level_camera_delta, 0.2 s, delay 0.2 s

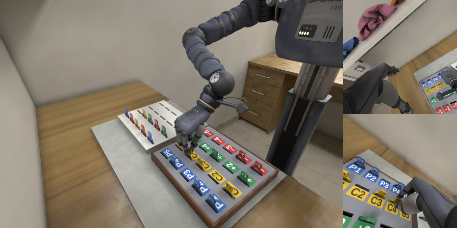R 43 392 417, -5 100 -3, -88 -6 -47, 0, tips 15 37 125, 16 55 126, 7 45 64, -11 42 58, -22 42 53. L 181 -4 312, 0 100 0, 78 0 63, 96, tips 15 12 123, 21 -106 124, 4 -106 125, -13 -107 122, -28 -104 102. Base. Camera 1325, -1 53 85, 100 3 0

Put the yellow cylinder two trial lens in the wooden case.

R498486502500500500510t500492500i499509500m500500505r500499504l500499504 B500500500
